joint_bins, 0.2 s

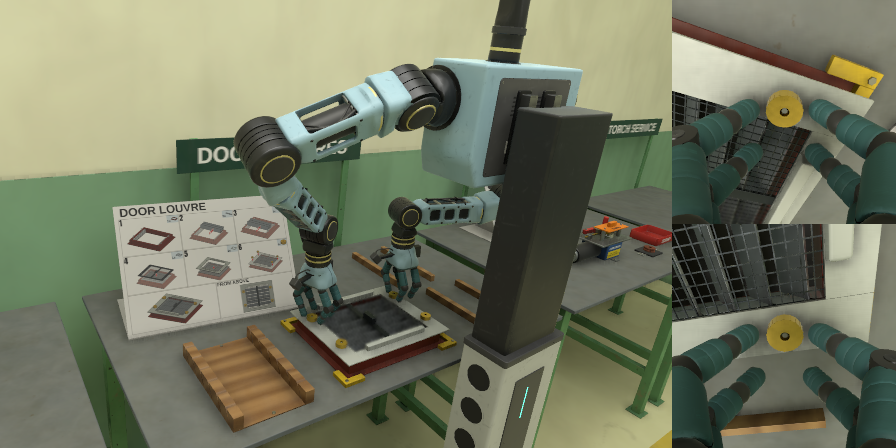R joints 9 9 -72 94 11 -94 82, 223 18 59, -2 -8 -100, 98 -19 -1, 34, tips 18 -25 131, 19 25 131, -19 23 131, -19 -23 131. L joints 34 71 -96 117 39 -47 -98, 243 271 58, 2 -8 -100, 96 28 0, 33, tips 19 25 131, 19 -25 131, -19 -24 131, -19 24 131. Torso joints 893. Base. Camera -606 924 685, 73 -59 -35, -60 -79 9

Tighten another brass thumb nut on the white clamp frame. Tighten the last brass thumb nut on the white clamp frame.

128 128 128 128 128 128 128 76 128 128 128 128 128 128 128 128 128 128 128 128 128 128 128 128 128 128 128 77 128 128 128 128 128 128 128 128 128 128 128 128 128 128 128 128
